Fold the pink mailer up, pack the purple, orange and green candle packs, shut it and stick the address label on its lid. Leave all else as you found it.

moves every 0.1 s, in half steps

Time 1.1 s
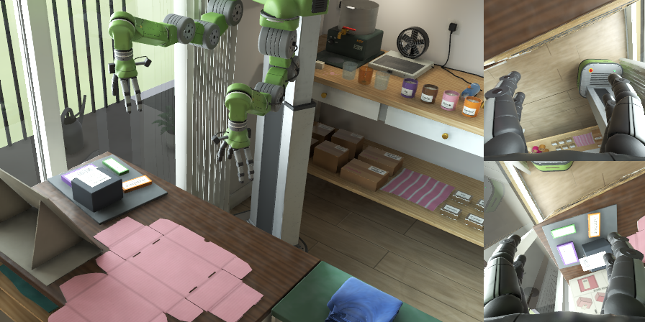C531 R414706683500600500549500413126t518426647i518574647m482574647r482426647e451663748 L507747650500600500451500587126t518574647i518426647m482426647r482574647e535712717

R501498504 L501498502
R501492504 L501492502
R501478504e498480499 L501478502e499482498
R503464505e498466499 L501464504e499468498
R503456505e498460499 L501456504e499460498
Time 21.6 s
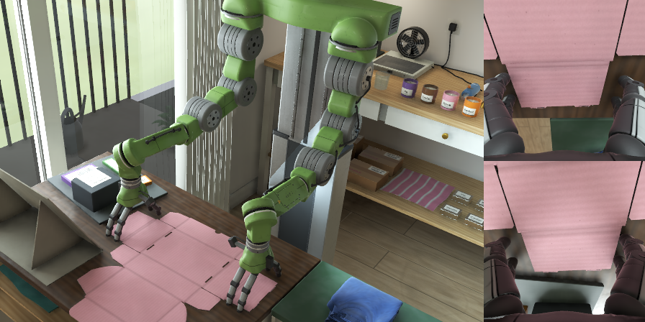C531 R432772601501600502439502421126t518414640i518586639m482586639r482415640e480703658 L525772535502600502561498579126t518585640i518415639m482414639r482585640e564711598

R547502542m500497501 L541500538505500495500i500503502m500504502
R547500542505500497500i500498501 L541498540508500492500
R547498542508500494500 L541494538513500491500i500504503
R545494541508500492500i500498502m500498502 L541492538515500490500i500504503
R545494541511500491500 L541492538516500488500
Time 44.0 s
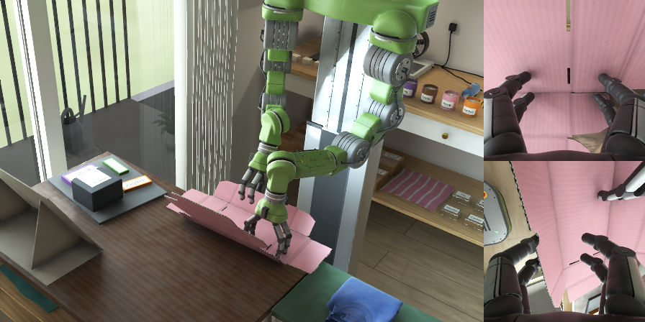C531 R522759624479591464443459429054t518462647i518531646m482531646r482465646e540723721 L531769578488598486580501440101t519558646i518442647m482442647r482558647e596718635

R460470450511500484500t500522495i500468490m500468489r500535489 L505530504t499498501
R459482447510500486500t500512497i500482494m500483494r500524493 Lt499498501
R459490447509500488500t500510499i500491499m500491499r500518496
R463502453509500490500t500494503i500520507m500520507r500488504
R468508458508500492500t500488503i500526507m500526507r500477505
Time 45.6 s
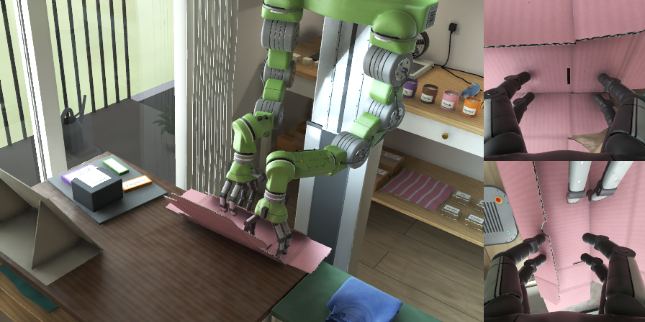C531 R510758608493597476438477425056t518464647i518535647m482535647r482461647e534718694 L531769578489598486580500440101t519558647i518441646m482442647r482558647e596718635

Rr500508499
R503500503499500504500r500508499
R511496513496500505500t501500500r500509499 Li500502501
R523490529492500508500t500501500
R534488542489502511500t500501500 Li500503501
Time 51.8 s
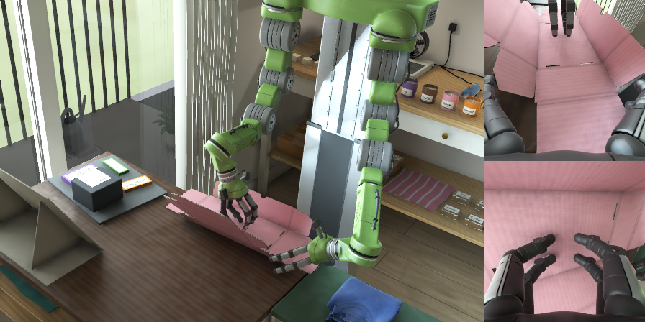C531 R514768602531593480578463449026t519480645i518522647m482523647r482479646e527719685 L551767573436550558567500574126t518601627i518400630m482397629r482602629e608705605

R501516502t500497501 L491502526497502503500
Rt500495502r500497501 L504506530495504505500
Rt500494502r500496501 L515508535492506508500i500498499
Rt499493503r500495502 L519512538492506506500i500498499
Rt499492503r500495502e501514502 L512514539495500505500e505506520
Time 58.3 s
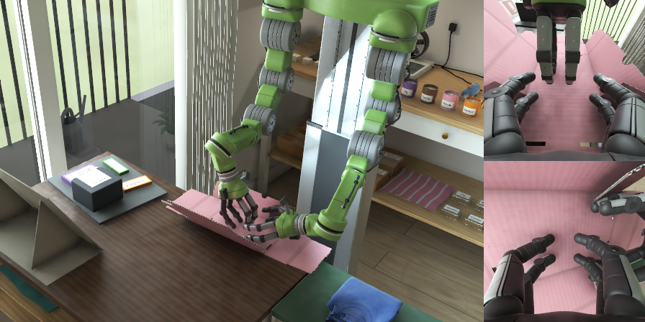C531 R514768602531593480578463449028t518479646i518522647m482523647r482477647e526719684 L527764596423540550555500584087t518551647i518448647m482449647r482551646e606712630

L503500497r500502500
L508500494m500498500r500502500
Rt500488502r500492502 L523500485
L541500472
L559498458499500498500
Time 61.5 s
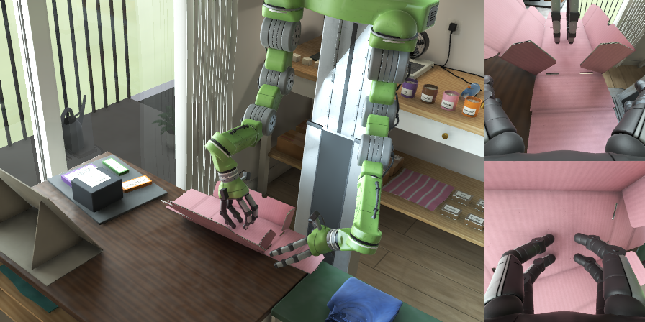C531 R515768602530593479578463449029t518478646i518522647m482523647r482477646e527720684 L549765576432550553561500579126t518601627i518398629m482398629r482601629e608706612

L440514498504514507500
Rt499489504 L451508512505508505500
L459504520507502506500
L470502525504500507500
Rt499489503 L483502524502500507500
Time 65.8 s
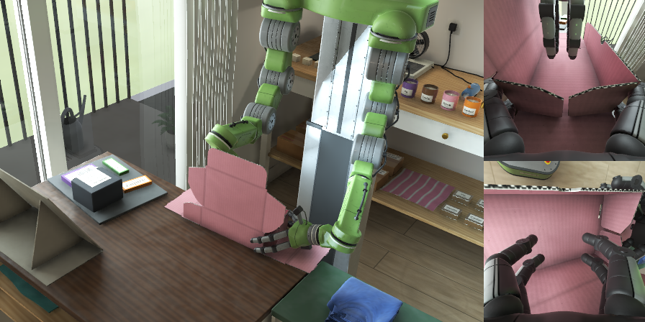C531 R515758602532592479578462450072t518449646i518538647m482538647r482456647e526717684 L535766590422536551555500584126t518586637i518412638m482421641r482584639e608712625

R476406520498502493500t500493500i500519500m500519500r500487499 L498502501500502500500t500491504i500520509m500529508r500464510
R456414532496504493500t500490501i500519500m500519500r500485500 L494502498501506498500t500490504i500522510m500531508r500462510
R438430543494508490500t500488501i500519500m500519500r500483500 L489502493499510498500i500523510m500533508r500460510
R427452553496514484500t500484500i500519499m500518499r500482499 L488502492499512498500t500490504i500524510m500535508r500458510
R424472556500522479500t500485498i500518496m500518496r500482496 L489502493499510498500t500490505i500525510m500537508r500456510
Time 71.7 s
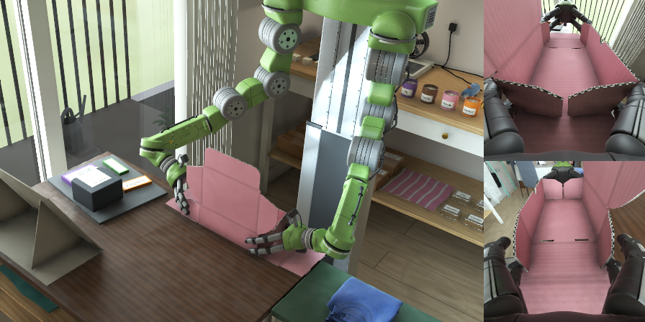C531 R483765627572539443439500421126t518416640i518582641m482570647r482428646e501710694 L532766588426535557561500579126t518582638i518414638m482421641r482582640e604710617

Rt500536510i500445509m500452504r500551504
R499496502t500527506i500455503m500457502r500544502 Li500522509r500442508
Rt500524504i500463499m500469496r500534496
R501498502t500489498i500516495m500523495r500478495
Rt500490495i500533493m500533496r500462493 Li500521509m500547507
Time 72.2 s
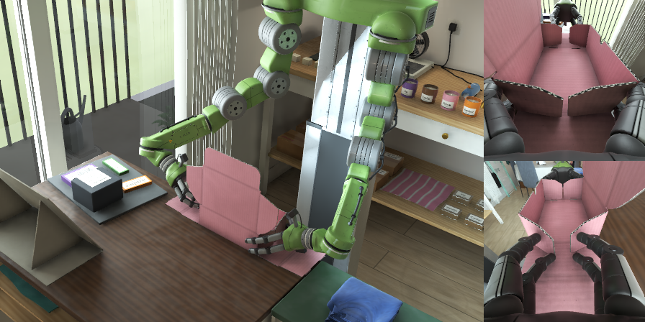C531 R482764627572539443438500421058t518455652i518528650m482524649r482475649e501709695 L532766588426535557561500579126t518582638i518414638m482421641r482582640e604710617

R504498501t500488495i500540492r500455492 Lm500547508
Ri500527492r500472492 Lr500441508
Ri500506498r500496499 Li500520509
Ri500494503r500507503
Ri500490504m500501500r500510504 Lt500490504
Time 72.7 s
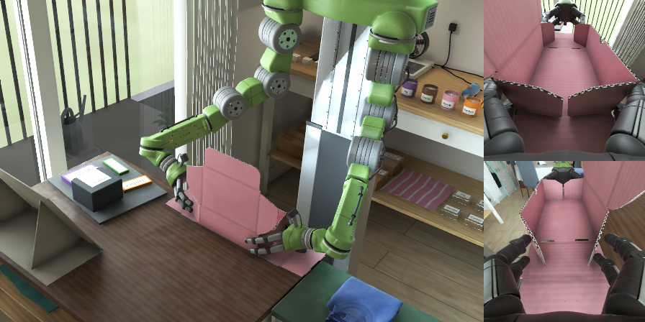C531 R482764627572539444439500421106t518443647i518565644m482556647r482436644e501710695 L532766588426535557561500579126t518582638i518414638m482421641r482582640e604710617

Rr500507503
Ri500496501 Lm500548508
R502498499t500502500i500494501m500495500r500506501
R504498499t500506501i500489502m500489501r500511501
R507500498
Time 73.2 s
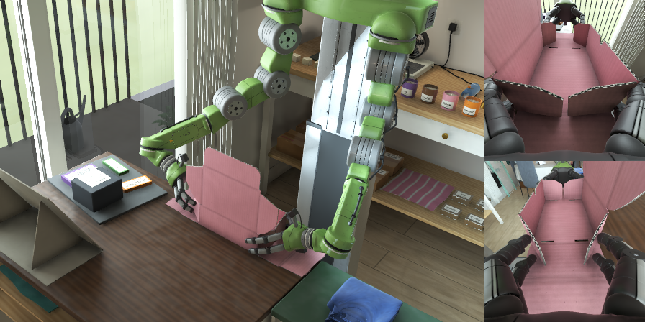C531 R483764627572539444439500421096t518444647i518556647m482553647r482447647e501710695 L532766588426535557561500579126t518582637i518414638m482421641r482582640e604710617

R507500496t500507501i500491501m500491501r500508501 Lr500440508
R508498494t500506500i500493500m500494500r500506500 Lt500491504
R510498492t500506500i500494500m500495500r500505500 Li500519509
R512500493t500506499i500493499m500495499r500505499
R515500492t500507499i500492499m500494499r500506499
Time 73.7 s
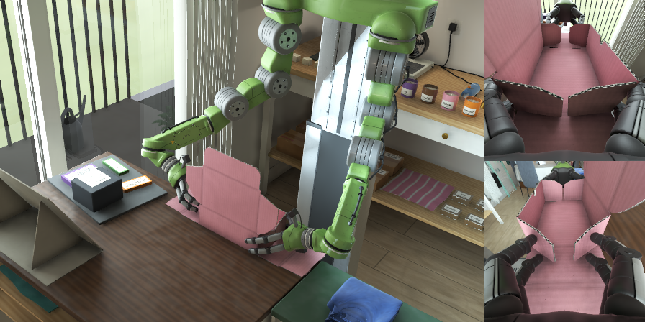C531 R484764626573539444439500421079t518452647i518547647m482542647r482457647e502710694 L532766588426535557561500579126t518582637i518414638m482421641r482582640e604710617

R520498489t500507500i500491499m500493499r500507499
R523498484t500507500i500489499m500492499r500508499
R529498479t500509500i500487499m500490499r500510499 Lm500549508
R536500475t501510499i500485499m500490499r500510499 Lr500439508
R541500472t501512499i500484499m500490499r500510499 Lt500491504
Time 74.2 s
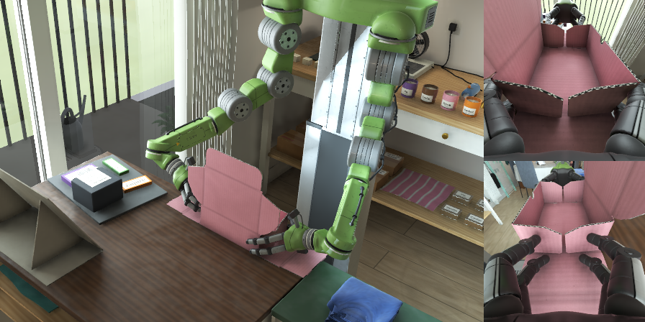C531 R489764622572540443438500421068t518457646i518541646m482530646r482469646e506711694 L534766587426535557561500579126t518582637i518413638m482421641r482582640e604709616

R549500466t501514498i500481498m500491498r500509498 Lt500485507i500536513m500543508r500454510
R557502458t501516499i500481498m500491498r500509498
R562504455t501515499i500484498m500491498r500511498
R554500461500502500500t500510499i500489498m500492498r500509498 Li500532512
R552498462t500508498i500492498m500493498r500508498
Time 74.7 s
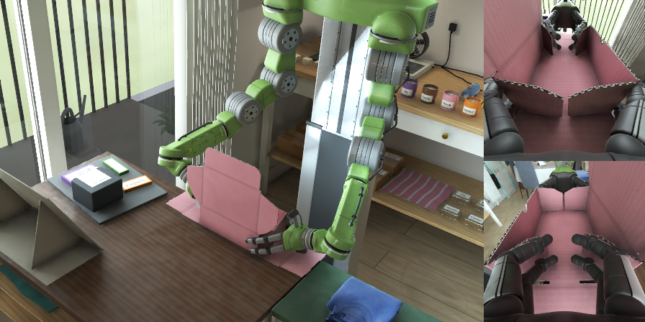C531 R501764613573539444439500421024t519477644i518517643m482517643r482483643e513713693 L533766588426535558561500579126t518582638i518415639m482421642r482582640e604710616

R544500467t500502500i500499500m500499500r500501500
R531500477t500495501i500508502m500508502r500493502
R504500499t500490503i500514504m500514504r500486504
R476498518r500488503
R450498540
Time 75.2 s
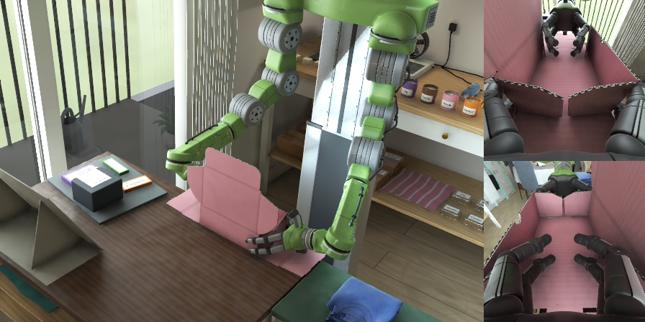C531 R507764608573539444439500421033t519474645i518522645m482523645r482477645e515714692 L533766588426535558562500579126t518582638i518415639m482421642r482582640e604710616

R433498554t500497500i500504500r500496500
R422498564i500504500m500503500r500497500
R417496568t500498500r500497500
R415488574505498505500m500503500
R421482578507498512500t500498500i500502500r500498500
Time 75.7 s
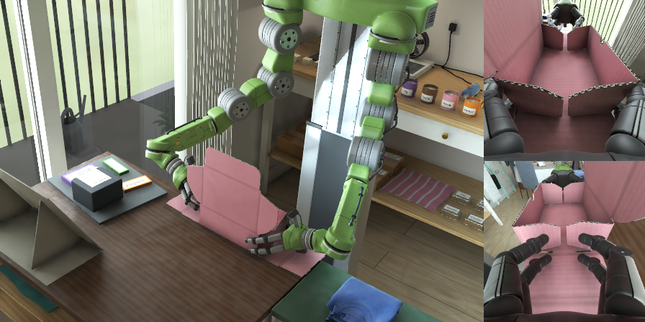C531 R486763625572540443438500421044t519470646i518529646m482530646r482470646e504710695 L533766588426535558562500579126t518582638i518415639m482421642r482583640e604710616

R432476581510496524500t500496501i500505501m500504501r500496501e481480524
R449474579508490531500t500492501i500509501m500509501r500491501e499484525 Li500531511r500452510
R470478564494478538500t500489500i500512500m500512500r500488500e507490519 Le501504504
R486484550478466542500i500510500e511496513
R498490539463456544500i500506500r500494500e513508512 Le499502502
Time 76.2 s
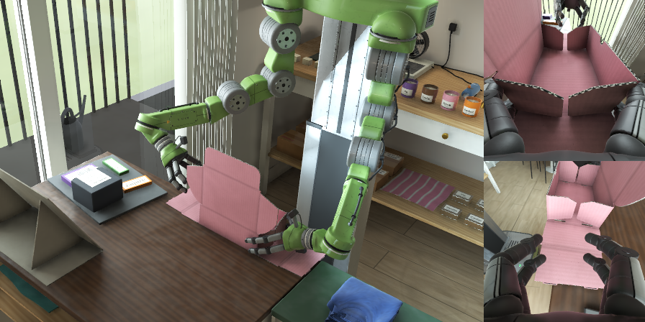C531 R474759643565558450452481415066t519459646i518540646m482541647r482459647e504707701 L532766588426535558562500579126t518582638i518416639m482421642r482582640e604710616

R501494534456450546500e512504509
R504498530454448546500e510498509
R505498528455448544500e510486509 Le500508506
R507498529453448543500e510480509 Le502514507
R506498531453448543500
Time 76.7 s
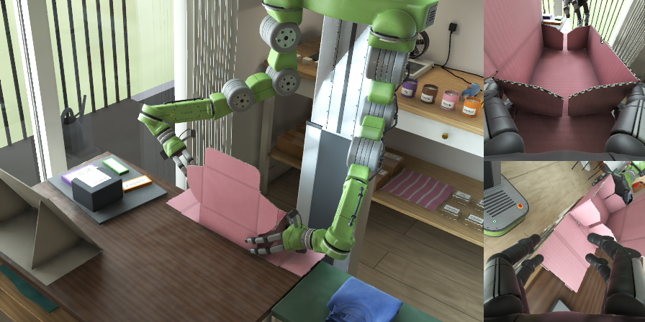C531 R474758651562564454508437423070t519457646i518543647m482543646r482457647e508705704 L532766588426535558562500579126t518582638i518416639m482421642r482582640e604711617

R507496529455450542500
R505498526458454538500 Li500529511m500543508r500451510
R503498519469464529500
R503498513480476519500
R502498507489488509500
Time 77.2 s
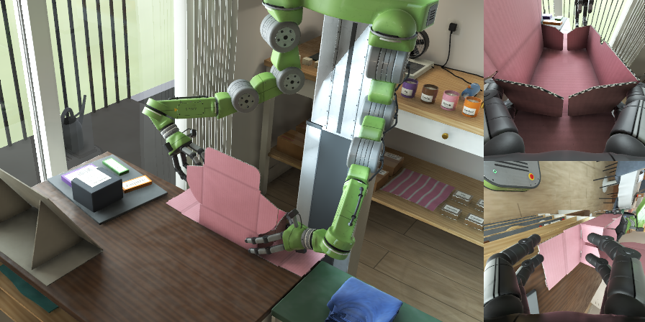C531 R475758657559567455551426457070t519457646i518543647m482543646r482457647e512707706 L532766588426535558562500579126t518582638i518416639m482421642r482582640e604711617

R503500505
hold
hold
R500512500
R502528501e496510499
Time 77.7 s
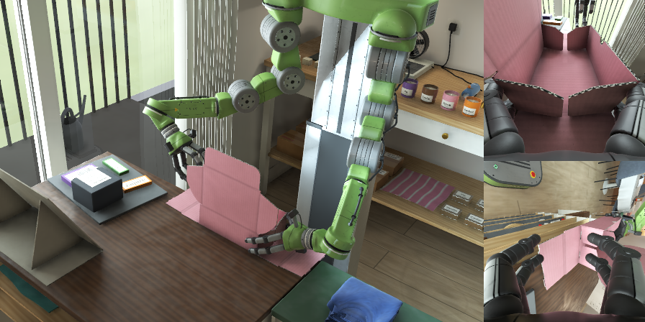C531 R475758657559567454553426459070t519457646i518543647m482543646r482457647e512708706 L532766588426535558562500579126t518582638i518416639m482421642r482582640e604711617

R507542498e501512498
R512546493e505514497
R521534485e513516497
R529514479e521512498
R526488480e523502500 Li500528511m500544508r500450510
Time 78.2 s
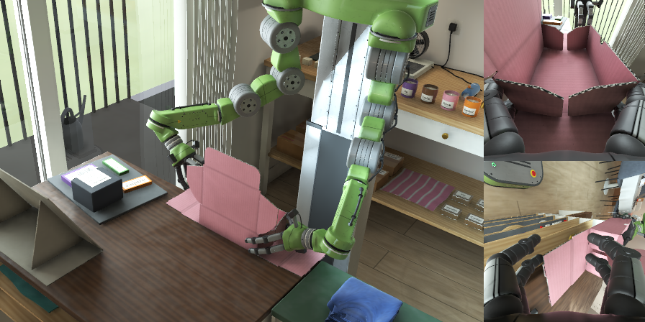C531 R479767654559567455553426459070t519457646i518543647m482543646r482457647e514711706 L532766588426535558562500579126t518582638i518416639m482421642r482582640e604711617

R519470482e517492498
R507456483e505486497
R498454479e494480492 Le500500500
R490456470r500501500
R485458463
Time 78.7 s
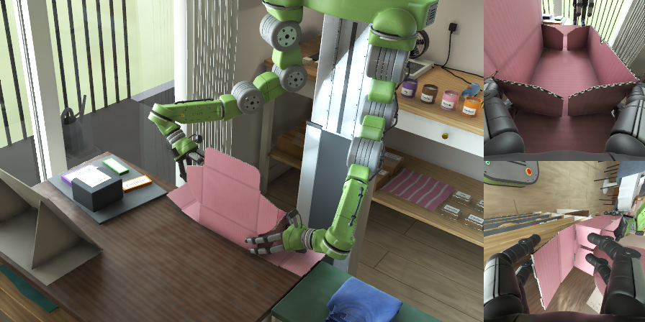C531 R481759649558567454553426459070t519457646i518543647m482543646r482456647e515708704 L532766588426535558562500579126t518582638i518415639m482421641r482582640e604711617

R484460458
R487460457r500502499
R493460457r500503499
R501458457t499501501r500501500
R511460459
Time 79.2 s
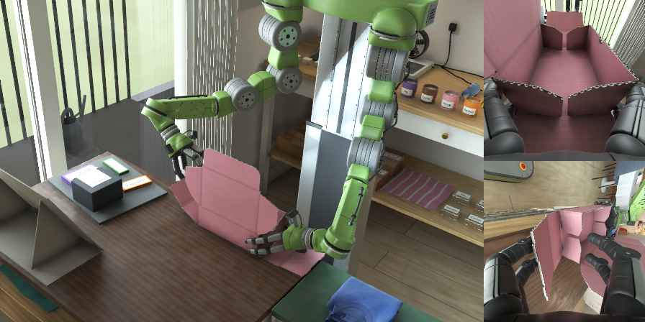C531 R478748637559567455553426459071t519456646i518543647m482543646r482458646e510703699 L532766588425535557560500580126t518581638i518414639m482420641r482582640e604711617

R519460462 Lt500487505
R528464464t500502500
R534466466499500502500
R539472465501500502500
R541478464503500503500
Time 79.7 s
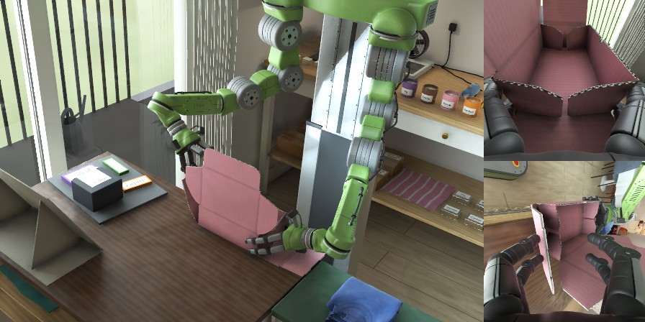C531 R485739627558568455554427458070t518457647i518543647m482543646r482457647e513700697 L532766588425535557561500580126t518581638i518414639m482420641r482582640e604711617

R544484462503500505500
R547490463504500507500t500502499
R547498463506500508500 Lm501546508r501450509
R547508465508500510500
R544516467510500515500
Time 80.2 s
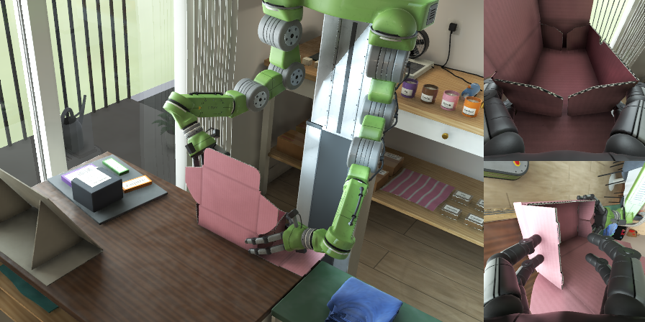C531 R496738617553575459559433454068t518458646i518543647m482543646r482457647e519701695 L532766588425535557561500580126t518581638i518414639m482421641r482582640e604711617

R544524468515500521500t500500501
R541534472524500527500
R535542477528500535500t500499500
R526544482528500535500t500499500
R517544490523500529500t500499500 L501502504
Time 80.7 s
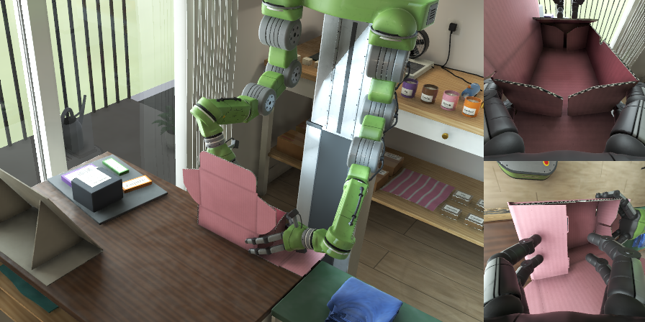C531 R504746611529593477573463443069t518458646i518543647m482543646r482456646e525703690 L532766588425535557561500580126t518581638i518414638m482421641r482582640e604711617

R509534496516500519500
R504526501508500508500t500498501r500501501
Lt499488505i501530511m501546508r501449509
R501518504
Rt500497501r500499501
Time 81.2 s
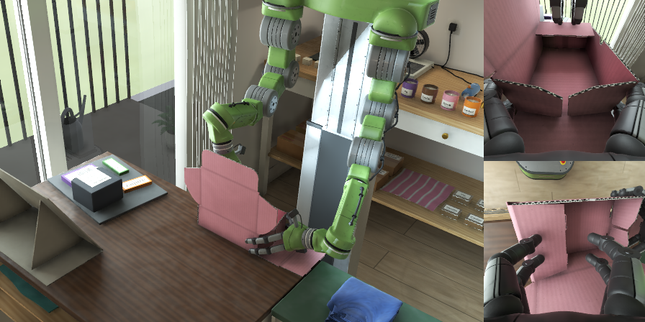C531 R505749610519597485576476440068t519459646i518543647m482543646r482458646e527703687 L532766588425535557560500580126t518582638i518414638m482420641r482582640e604711617

Rt500496501
R501516504r500498501
Rt500495501
hold
hold
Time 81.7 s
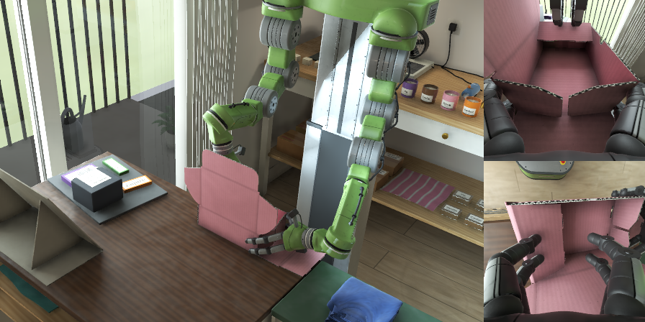C531 R505750610519597485576476440069t519458647i518543647m482543646r482458647e527703687 L532766588425535557560500580126t518582638i518415638m482420641r482582640e604711617

Rr500498500
R498510506t500495500
R493500509495500495500
R486486515494500492500t500500501i500497500m500497500r500502500
R473464524491500487500t500507500i500492500m500491500r500507500
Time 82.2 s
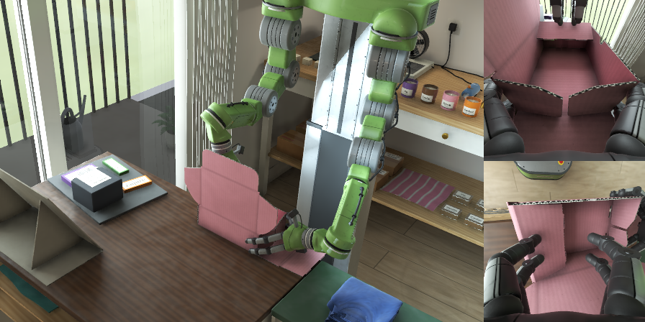C531 R504748611521596483576473441069t519457647i518543647m482543646r482458647e526703688 L532766588425535557560500580126t518582638i518415638m482421641r482582640e604711618

R460444533486500482500t500511500i500488500m500488500r500512500
R445436541481500478500t500511499i500488500m500488500r500512499 Lt500488505i501528511m501547508r501449509
R436440551480498474500t500502499i500496500m500497500r500504499
R425456560479498471500t500507498i500491498m500491498r500509498e456480517
R420474565479500471500t500504500i500497500m500497500r500503500
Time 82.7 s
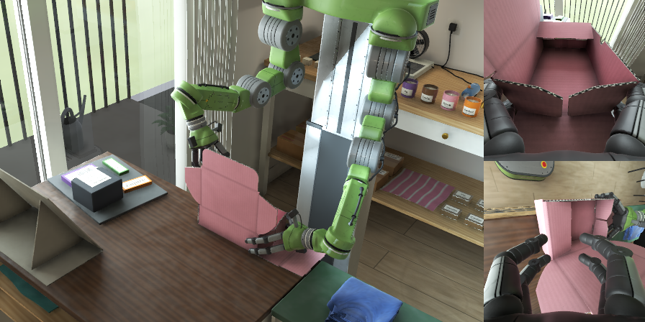C531 R490734622540586468568449447046t519468646i518530646m482531646r482470646e519697694 L532766588426535557561500579126t518582637i518415638m482421641r482582640e604711617

R420502565480500474500t500504500i500495499m500495499r500505500
R428526559482500476500t500499501i500501501m500501501r500499501
R446554545485500479500t500501500i500497500m500497500r500503500
R465574530486500484500t500500501i500501501m500501501r500499501
R491578510491500489500
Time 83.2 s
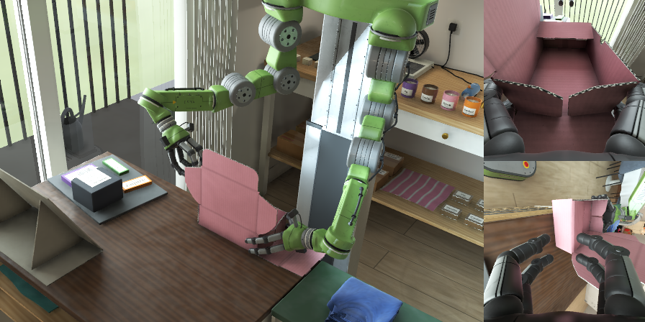C531 R473742634557569456555428458038t519472646i518526646m482526646r482474646e506699697 L532766588426535557561500579126t518582637i518415638m482421641r482582640e604711617

R514572494r500498500
R534550476
R547530465503502505500
R552512462
R554504461503500505500
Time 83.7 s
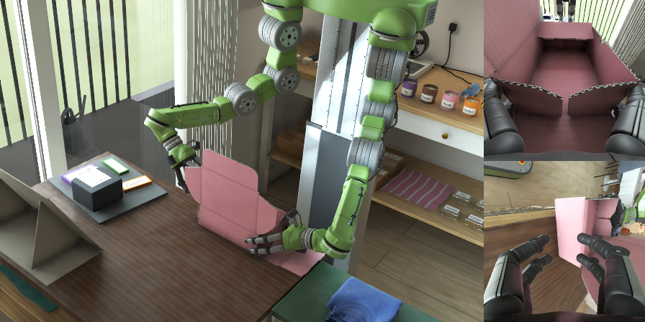C531 R482754628558568455554427458040t519472647i518527647m482528647r482472646e511706696 L532766588426535557561500579126t518582637i518415638m482421641r482582640e604711617

R549498464504500507500
R546498467508500510500
R539500471510502515500
R536502475512502524500
R530504481516502540500
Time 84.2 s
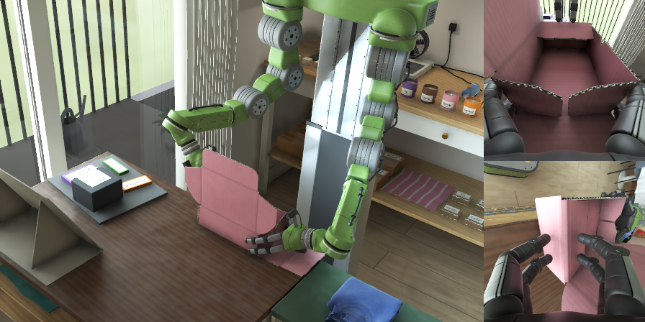C531 R493755619548579461562438452040t519472647i518527647m482528647r482472646e520708696 L532766588426535557561500579126t518582637i518415638m482421641r482582640e604711617

R524508488520504555500
R519514491523508567500
R515520492520510570500t500500499
R510526494509512567500t500501499
R505528497492510560500i500499500m500497500r500499500
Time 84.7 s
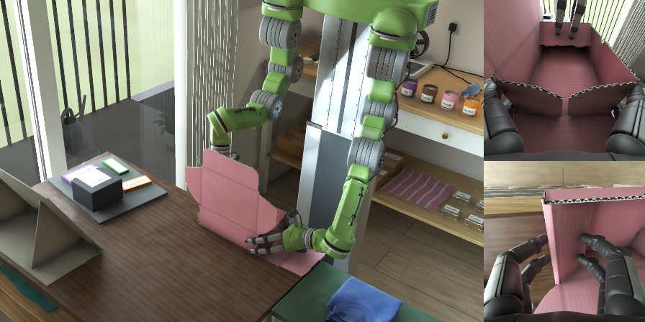C531 R495759617495596474579488440044t519470647i518531647m482528647r482471646e533713700 L532766588426535557561500579126t518582637i518415638m482421641r482582640e604711617

R501526504476508551500t500502499i500496499m500497499r500503499
R497524510466504542500t500507499i500490498m500491498r500509498
R495522511466502532500
R493518511470500525500e525524569
R493514509479500517500t500503499i500492498m500496499r500505499e516520548 Le499504502
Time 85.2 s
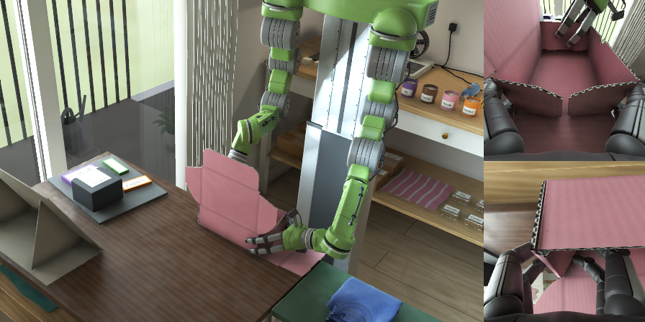C531 R494763617463579452579500438034t519476646i518526646m482519645r482477645e542721720 L532766588426535557561500579126t518582637i518415638m482421641r482582640e604711617

R495512509487500511500t500506499i500489498m500493499r500508499
R494508507t500507499i500489498m500492498r500509498
R494506507t500507499i500488498m500492498r500510498
Rt500507498i500487497m500492498r500511497
Rt500507498i500488496m500491497r500510497
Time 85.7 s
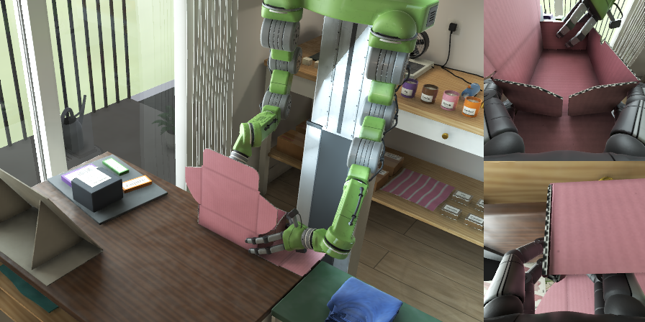C531 R493764618459575447579500438018t518483645i518517645m482513644r482484644e544723724 L532766588426535557561500579126t518582637i518415638m482421641r482582640e604711618

Ri500490497
Ri500493498 Li500527511m500548508r500448509
Ri500496499r500508498
hold
Rt500507498i500492497m500490496r500511496
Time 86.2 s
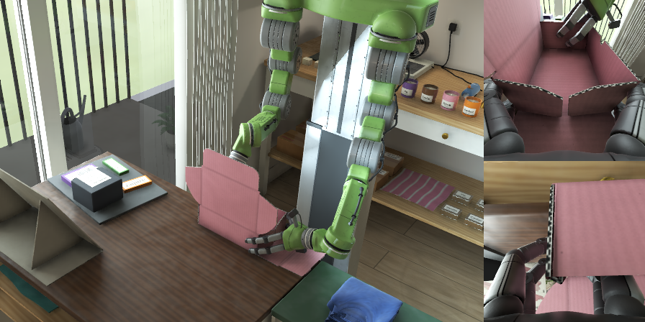C531 R492764619459575448579500438012t518485644i518513644m482511643r482486644e544723724 L532766588426535557561500579126t518582637i518415638m482421641r482582640e604711617

Rt500510496i500487495m500485493r500516493
Rt500513496i500484494m500482492r500519492
Rt500513495m500482491r500520491
Rt500513495i500488495m500481491r500520491
R502498499t500513494i500487494m500480490r500521490
R502496499t500514493i500485492m500479488r500522489
R502494499t500515493i500484492m500478488r500523489
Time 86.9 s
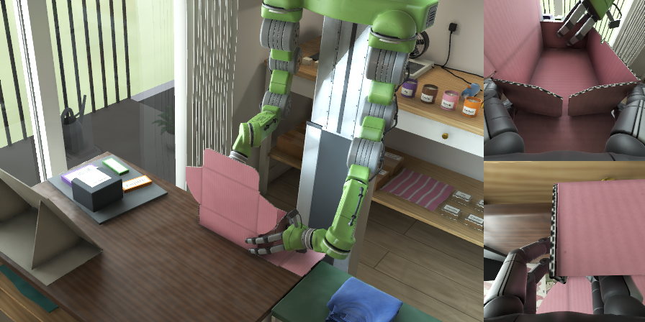C531 R492764619459575448579500438004t518488644i518508643m482508643r482489643e544723724 L533766588426535557561500579126t518582637i518415638m482421641r482582640e604711617

R502492499t500516492i500483491m500477486r500524487
Ri500482491m500476486r500525487
Rt500517491i500481490m500474485r500526486
R502498499t500518491i500480489m500473484r500527485
R502500499t500519490i500479488m500472483r500528484
R502500499i500478487m500471481r500529483
